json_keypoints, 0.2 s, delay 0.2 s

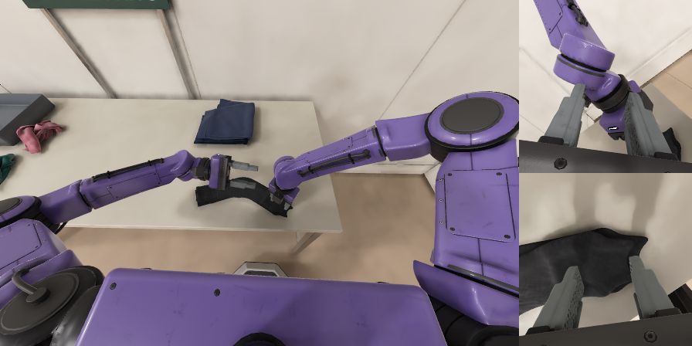R 397 -63 860, 1 1 -100, -54 -84 -1, 50. L 389 37 1043, -9 -99 -7, -67 12 -74, 42. Base. Head 3 57. Camera 120 4 1485, 54 3 -84, 5 -100 0
{"right": {"points": [396.2, -63.4, 979.8, 416.0, -33.2, 860.1, 377.9, -92.3, 859.5]}, "left": {"points": [400.9, 156.5, 1051.4, 368.7, 40.9, 1020.1, 410.3, 33.7, 1065.9]}, "base": [0.0, 0.0, 0.000], "head": [0.051, 0.998]}

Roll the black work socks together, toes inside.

{"right": {"points": [396.3, -63.2, 979.7, 416.0, -33.1, 860.0, 378.0, -92.2, 859.5]}, "left": {"points": [422.8, 168.2, 1052.5, 434.3, 49.3, 1085.7, 484.3, 60.6, 1050.3]}}
